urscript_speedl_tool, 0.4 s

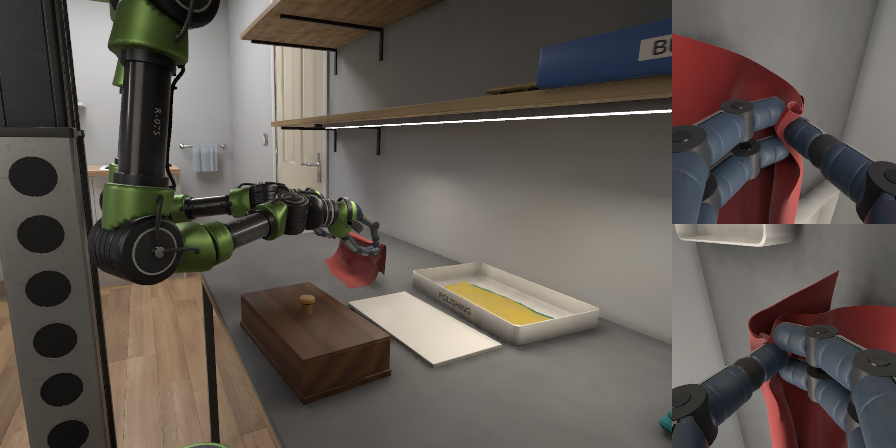R 94 254 974, 66 67 33, -60 74 -30, 0, tips 0 -6 146, 12 3 146, -12 4 148. L 6 253 1150, 66 67 33, 60 -74 30, 0, tips 0 9 145, 12 -8 147, -12 -3 146. Base. Camera 1147, 0 20 98, 100 -1 0

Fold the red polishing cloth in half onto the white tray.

speedl(in_tool([0.000, 0.000, 0.000, 0.00, 0.00, 0.00]), a=5) # right
rq_move(254) # right
set_thumb([0.000, 0.000, 0.000]) # right
set_index([0.000, 0.000, 0.000]) # right
set_middle([0.000, 0.000, 0.000]) # right
speedl(in_tool([0.001, 0.000, 0.001, -0.02, -0.01, 0.00]), a=5) # left
rq_move(255) # left
set_thumb([0.000, 0.000, 0.000]) # left
set_index([0.000, 0.000, 0.000]) # left
set_middle([0.000, 0.000, 0.000]) # left
set_base([0.000, 0.000, 0.000])
